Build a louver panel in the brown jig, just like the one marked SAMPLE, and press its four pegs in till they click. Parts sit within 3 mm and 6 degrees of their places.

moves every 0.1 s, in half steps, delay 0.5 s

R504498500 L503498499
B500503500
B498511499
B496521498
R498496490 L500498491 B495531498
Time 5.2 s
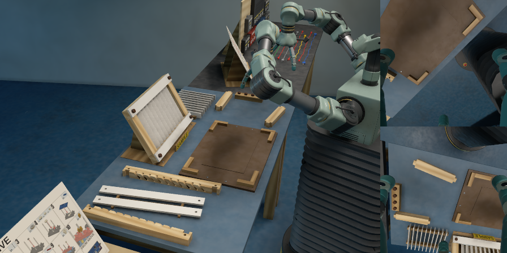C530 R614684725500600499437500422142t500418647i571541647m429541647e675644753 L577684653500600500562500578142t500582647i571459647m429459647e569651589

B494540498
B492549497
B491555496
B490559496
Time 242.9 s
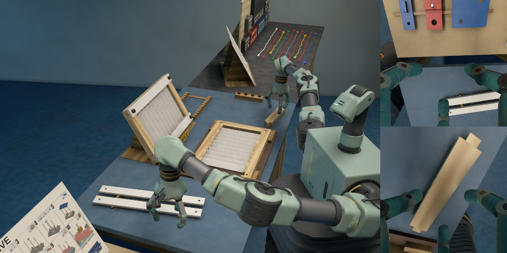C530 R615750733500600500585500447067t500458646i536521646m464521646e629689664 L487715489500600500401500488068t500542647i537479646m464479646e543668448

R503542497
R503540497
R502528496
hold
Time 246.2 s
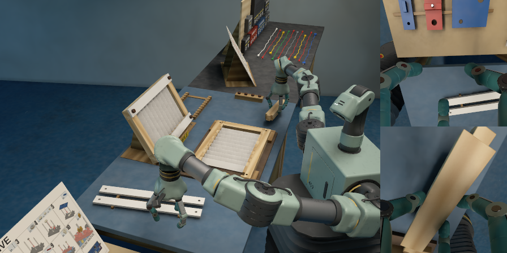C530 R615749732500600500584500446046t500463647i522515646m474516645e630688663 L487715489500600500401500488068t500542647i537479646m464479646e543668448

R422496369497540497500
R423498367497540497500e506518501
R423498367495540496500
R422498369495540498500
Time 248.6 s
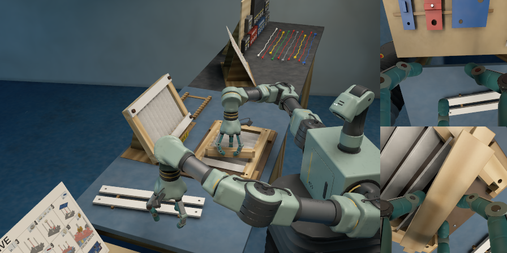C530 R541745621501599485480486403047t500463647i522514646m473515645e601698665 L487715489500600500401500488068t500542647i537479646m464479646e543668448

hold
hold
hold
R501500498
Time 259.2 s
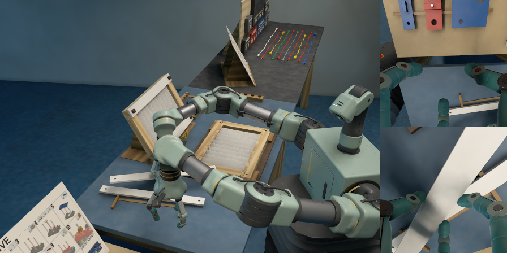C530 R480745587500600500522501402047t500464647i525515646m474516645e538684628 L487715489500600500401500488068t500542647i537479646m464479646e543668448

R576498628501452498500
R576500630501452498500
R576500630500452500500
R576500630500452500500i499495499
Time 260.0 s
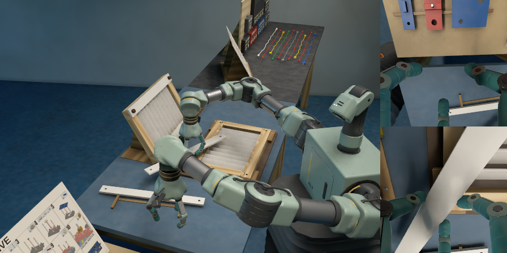C530 R504746628500600500568500426046t500464646i523516645m476516645e569688655 L487715489500600500401500488068t500542647i537479646m464479646e543668448

R561498599500462500500
R548498578500470500500
R533498550500480500500
hold
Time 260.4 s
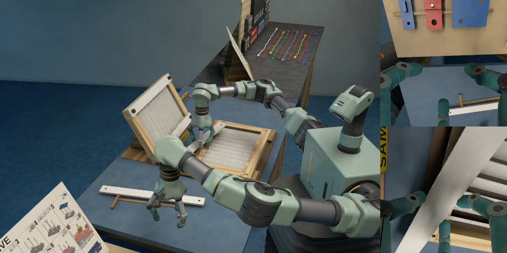C530 R514746646500600500583500444046t500464646i523515645m476516645e582692661 L487715489500600500401500488068t500542647i537479646m464479646e543668448

hold
hold
hold
hold
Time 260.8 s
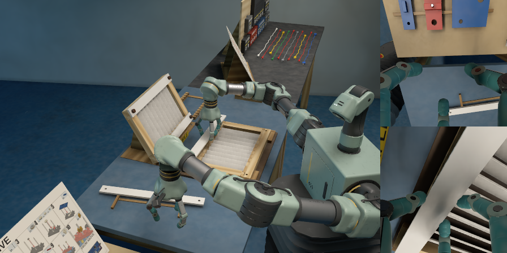C530 R524747662500600500592500461046t500464646i523516645m476516645e593697664 L487715489500600500401500488068t500542647i537479646m464479646e543668448

R503504499
R503512499
R501518498499500502500
R501520498498500504500
R501522498
R503520499498500504500
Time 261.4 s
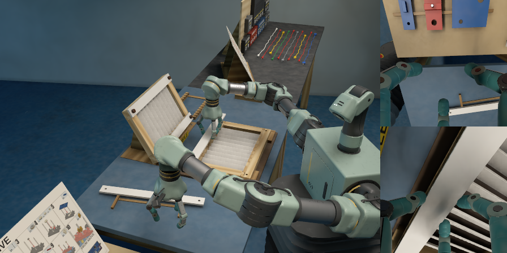C530 R525747664500600500593500464046t500464646i523516645m476516645e595698664 L487715489500600500401500488068t500542647i537479646m464479646e543668448

R503518499
R503512499
R503510499
R503508499
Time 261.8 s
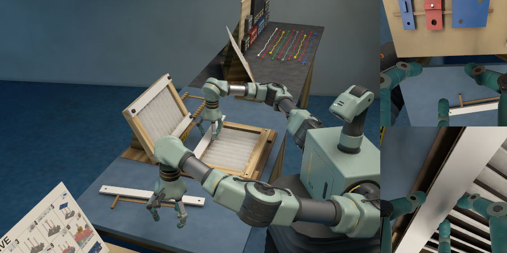C530 R525750664499600500593501464046t500464646i523516645m476516645e596699665 L487715489500600500401500488068t500542647i537479646m464479646e543668448

hold
hold
hold
hold
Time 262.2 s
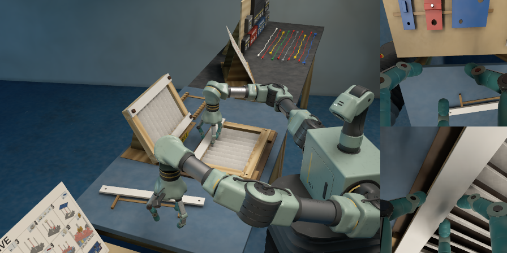C530 R525753664498600499593502464046t500464646i523516645m476516645e597700665 L487715489500600500401500488068t500542647i537479646m464479646e543668448

Rt500503500i499498500m501498500
Rt500499500i501500500m500500501
Rt500498500i501501500m499501500
Rt500497500i503501500m497501500
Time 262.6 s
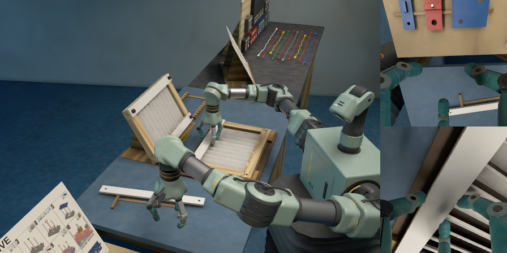C530 R525754664498600499593502464046t500464646i523516645m476516645e597700665 L487715489500600500401500488068t500542647i537479646m464479646e543668448

Rt500497500i504502500m496502500
Ri503501500
Rt500501500i503501500m497501500
Ri505502501m496501501
R503484497i506501501m496501501
R503462499m496501501
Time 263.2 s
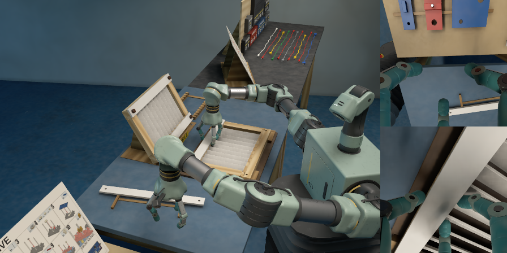C530 R525755664498600499593502464049t500462647i524517645m475517646e597700665 L487715489500600500401500488068t500542647i537479646m464479646e543668448

R500442496
R498428490500502500500
R488434473500510500500t500498500i503502500m497501500
R473456448500522500500
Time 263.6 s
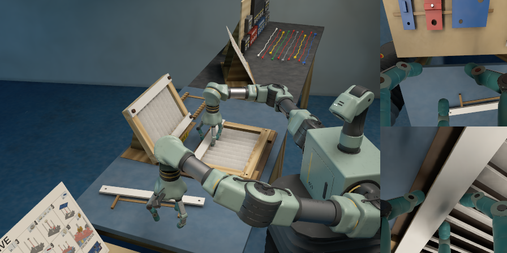C530 R525755664498600499593502464056t500461647i529519646m470518646e597700665 L487715489500600500401500488068t500542647i537479646m464479646e543668448

R455480423500532500500t500498500m497501500
R443498402501540498500
R435506390501546498500i501500500e416458472
R431508384500548500500e410456466
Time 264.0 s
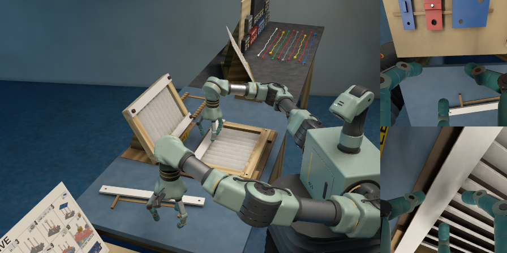C530 R524747663498600499593502463060t500462647i532519646m468519647e596699665 L487715489500600500401500488068t500542647i537479646m464479646e543668448

R430506381500550500500e406456460
R432508382500550500500e403460452
R432508382500552500500e399470446
R430508381497552501500e398474439
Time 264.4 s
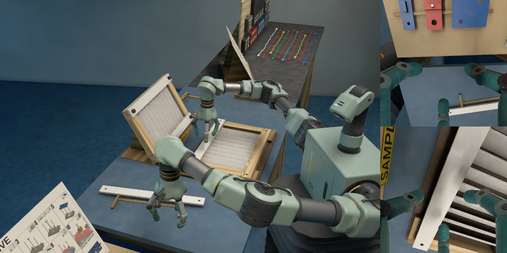C530 R515744650498600500584501445065t500460647i535521646m465520647e585694662 L487715489500600500401500488068t500542647i537479646m464479646e543668448

R431508380497550501500e397482432
R431510380497550501500e395490425
R430510381500550500500
R430510381500550500500
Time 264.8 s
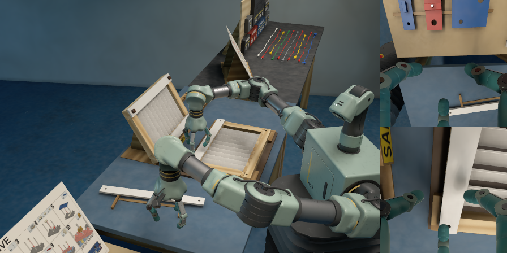C530 R505745634499600501569501427065t500460647i535520646m465520647e574688658 L487715489500600500401500488068t500542647i537479646m464479646e543668447

R430510381500550500500
R431508380499550502500
R431508380499550502500
R430508381499550502500
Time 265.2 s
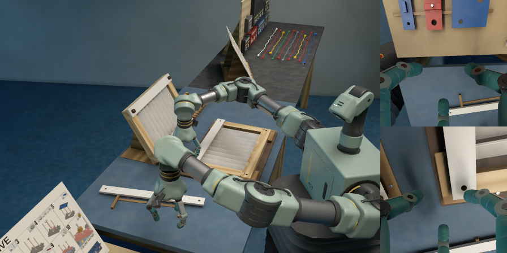C530 R491748613499600500543501410065t500460647i535520646m465520647e555684646 L487715489500600500401500488068t500542647i537479646m464479646e543668448

R431510384500550500500
R434508387500548500500
R442508400499542502500
R454506416499534502500
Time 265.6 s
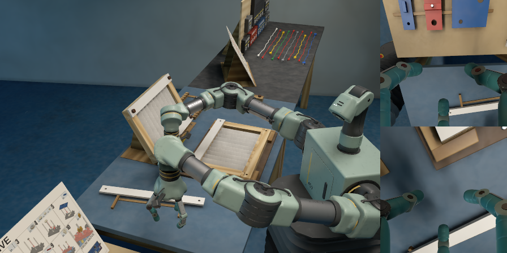C530 R481749597500600501521501402065t500460647i535520646m465520647e544685635 L486715489500600500401500488068t500542647i537479646m464479646e543668448

R470504440499524502500
hold
R494498484
hold
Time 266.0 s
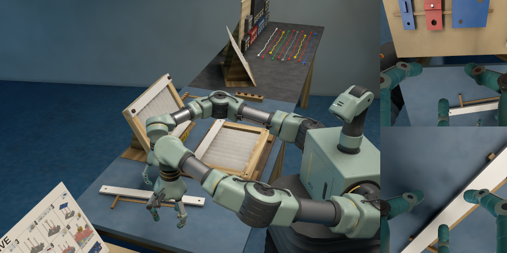C530 R469751580500600501494501400065t500460647i535520646m465520647e531686618 L486715489500600500401500488068t500542647i537479646m464479646e543668448

hold
hold
hold
R503510497
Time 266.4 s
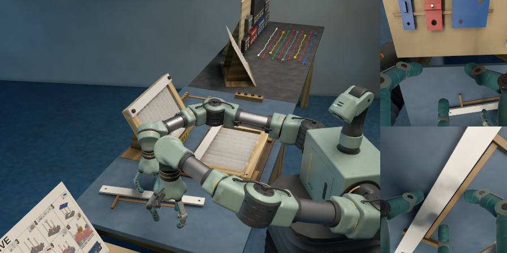C530 R464752571500600500481500402065t500460647i535520646m465520647e525688606 L487715489500600500401500488068t500542647i537479646m464479646e543668448

R505522498
R505534498
R505538498
R505540498
R505536498
R504524500
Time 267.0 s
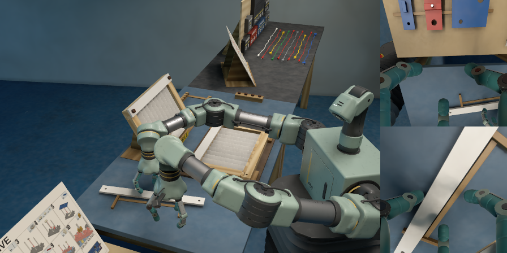C530 R463753570500600500481500402065t500460647i535520646m465520647e525689606 L487715489500600500401500488068t500542647i537479646m464479646e543668448

hold
R503502499500500500500
Rt500504500i497498500m504498500
Rt500505500i496498500m505498500
